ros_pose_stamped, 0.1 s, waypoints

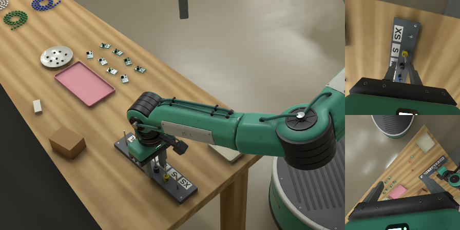R 577 27 345, 0 0 -100, 0 100 0, 110. L 688 286 29, 0 -1 -100, 79 61 -1, 36. Camera 640 1118 1104, -1 -68 -73, -99 9 -7
right_pose: {position: {x: 0.5774, y: 0.0274, z: 0.3451}, orientation: {x: 0.000, y: -1.000, z: 0.001, w: 0.001}}
right_gripper: {position: 0.1100}
left_pose: {position: {x: 0.6881, y: 0.2861, z: 0.0291}, orientation: {x: 0.443, y: 0.896, z: -0.005, w: 0.003}}
left_gripper: {position: 0.0357}

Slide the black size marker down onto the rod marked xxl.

right_pose: {position: {x: 0.5773, y: 0.0274, z: 0.3451}, orientation: {x: 0.000, y: -1.000, z: 0.000, w: 0.001}}
left_pose: {position: {x: 0.6872, y: 0.2855, z: 0.0304}, orientation: {x: 0.445, y: 0.895, z: -0.004, w: 0.002}}
left_gripper: {position: 0.0000}
